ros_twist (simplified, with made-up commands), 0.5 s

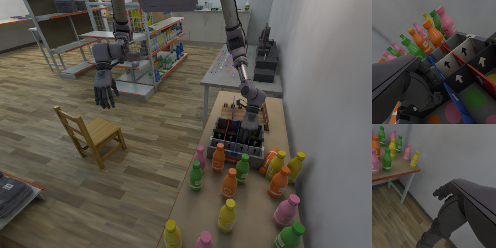R 266 -275 1066, 4 11 -99, 100 4 5, 96, tips 15 -12 123, 26 105 124, 5 106 125, -16 106 122, -40 102 103. L 326 358 854, 8 -5 -99, -91 39 -10, 18, tips 15 -30 124, 22 -63 125, 5 -63 125, -12 -41 60, -27 -39 54. Base. Camera 1009 70 1496, -78 -1 -62, 1 100 -2

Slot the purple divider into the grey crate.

right_twist: {linear: {x: 0.000, y: 0.000, z: 0.000}, angular: {x: 0.00, y: 0.00, z: 0.00}}
right_gripper: {position: 0.096}
right_thumb: {thumb_x: 0.000, thumb_y: 0.000, thumb_z: 0.000}
right_index: {index_x: 0.000, index_y: 0.000, index_z: 0.000}
right_middle: {middle_x: 0.000, middle_y: 0.000, middle_z: 0.000}
right_ring: {ring_x: 0.000, ring_y: 0.000, ring_z: 0.000}
right_little: {little_x: 0.000, little_y: 0.000, little_z: 0.000}
left_twist: {linear: {x: -0.091, y: 0.005, z: 0.090}, angular: {x: 0.02, y: 0.04, z: 0.59}}
left_gripper: {position: 0.021}
left_thumb: {thumb_x: 0.000, thumb_y: -0.001, thumb_z: 0.002}
left_index: {index_x: 0.000, index_y: 0.000, index_z: 0.000}
left_middle: {middle_x: 0.000, middle_y: 0.000, middle_z: 0.000}
left_ring: {ring_x: 0.001, ring_y: 0.001, ring_z: 0.008}
left_little: {little_x: 0.001, little_y: 0.002, little_z: 0.008}
cmd_vel: {linear: {x: 0.000, y: 0.000}, angular: {z: 0.000}}
